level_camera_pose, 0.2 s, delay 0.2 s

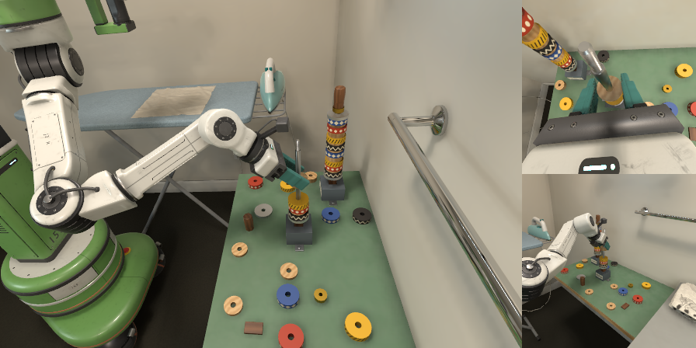R 52 428 524, 72 69 8, 11 0 -99, 43. Base. Camera 640, -6 62 78, 100 9 0
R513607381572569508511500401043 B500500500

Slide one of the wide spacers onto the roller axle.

R513620381572569508511500401057
